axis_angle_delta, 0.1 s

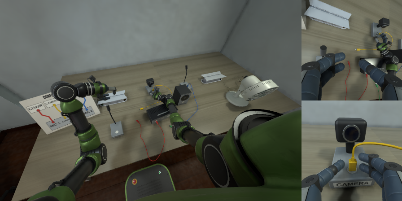R 813 -260 812, 97 2 -24, 6 -99 12, 27, tips 0 -22 146, 12 21 147, -12 21 147. L 567 94 1112, 44 -28 -85, 5 -94 33, 26, tips 0 22 146, 12 -21 146, -12 -21 147. Base. Camera 108 -22 1562, 60 -18 -78, -28 -96 0

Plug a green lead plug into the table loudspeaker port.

right position: -2.3 0.2 0.9; gripper: 2.7; thumb: 0.0 0.0 0.0; index: 0.0 0.0 0.0; middle: 0.0 0.0 0.0
left position: 0.0 0.0 0.0; gripper: 2.6; thumb: 0.0 0.0 0.0; index: 0.0 0.0 0.0; middle: 0.0 0.0 0.0
base: 0.0 0.0 0.0
